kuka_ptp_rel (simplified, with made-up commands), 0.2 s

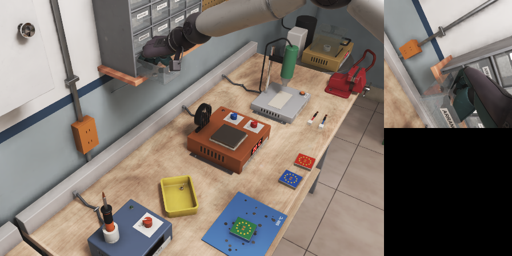R joints -10 63 -25 63 42 9 -48, 812 -70 379, 22 -36 -91, 97 20 15, 7, tips 18 31 106, 18 63 108, 6 43 74, -10 41 66, -21 39 60. Torso joints 928. Camera 312 734 901, 33 -71 -62, -90 -44 2

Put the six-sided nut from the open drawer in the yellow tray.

PTP_REL {A1 -2.01, A2 0.95, A3 -3.86, A4 -0.66, A5 0.44, A6 2.22, A7 3.77}
GRIP(10.7)
